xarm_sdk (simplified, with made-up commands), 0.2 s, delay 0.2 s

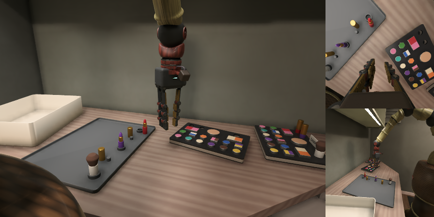R 655 8 109, 1 -1 -100, 76 -65 1, 31. Base. Camera 80 -189 350, 89 34 -31, 37 -93 2
arm.set_servo_cartesian([654.7, 7.9, 108.7, 179.4, 0.1, 49.7])
arm.set_gripper_position(202)
base.move(0.0, 0.0, 0.0)

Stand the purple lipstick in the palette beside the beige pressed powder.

arm.set_servo_cartesian([605.2, 115.7, 115.4, 180.1, 0.0, 30.6])
base.move(-0.1, -0.1, 0.0)
